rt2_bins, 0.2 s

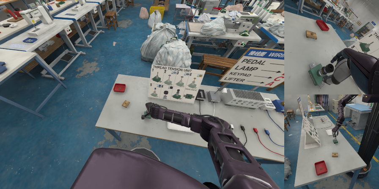R 428 102 98, 0 0 -100, 81 59 0, 29, tips 13 10 104, 13 68 105, 6 36 62, -8 33 56, -18 32 50. Base. Camera 117 25 780, 52 21 -82, 37 -93 0

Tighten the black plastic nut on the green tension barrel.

0 128 128 128 128 128 128 179 127 131 128 128 124 128 128 128 128 128 128 128 128 128 128 128 128 128
